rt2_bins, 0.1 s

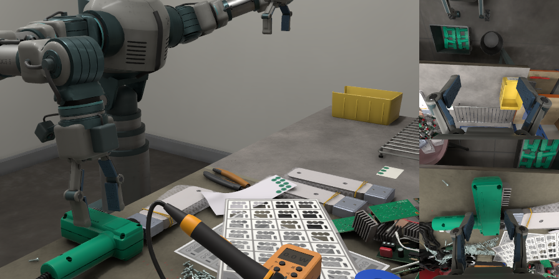R 564 -586 58, 17 -3 -98, -6 100 -5, 56. L 415 220 241, 1 0 -100, 0 100 0, 96. Base. Camera 1074 -1011 375, -56 77 -31, 81 59 0

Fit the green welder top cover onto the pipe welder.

0 124 133 142 128 128 128 106 128 128 128 128 128 128 0 128 128 128
